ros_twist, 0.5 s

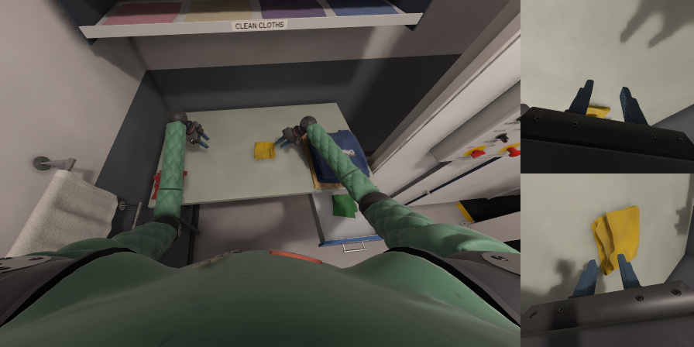R 831 -119 861, 1 65 -76, -3 76 65, 34. L 802 304 912, 11 -40 -91, 99 6 9, 45. Base. Head 0 58. Camera 133 0 1664, 52 0 -85, 0 -100 0

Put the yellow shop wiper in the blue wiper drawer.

right_twist: {linear: {x: -0.003, y: 0.071, z: 0.062}, angular: {x: -0.61, y: -0.04, z: -0.02}}
right_gripper: {position: 0.044}
left_twist: {linear: {x: 0.000, y: 0.000, z: 0.000}, angular: {x: 0.00, y: 0.00, z: 0.00}}
left_gripper: {position: 0.045}
cmd_vel: {linear: {x: 0.000, y: 0.000}, angular: {z: 0.000}}
head: {pan: 0.00, tilt: 0.00}
